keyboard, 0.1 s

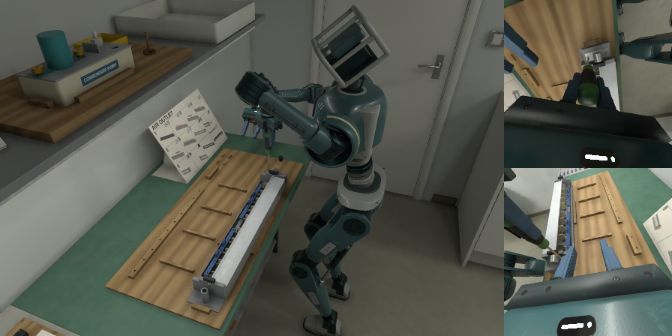R -36 812 1396, -32 50 -81, -93 0 37, 44. L 45 789 1298, 0 100 0, 64 0 -77, 29. Base. Camera 1828, -2 58 82, 100 3 0

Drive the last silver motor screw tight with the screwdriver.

L> f1 s1 x29
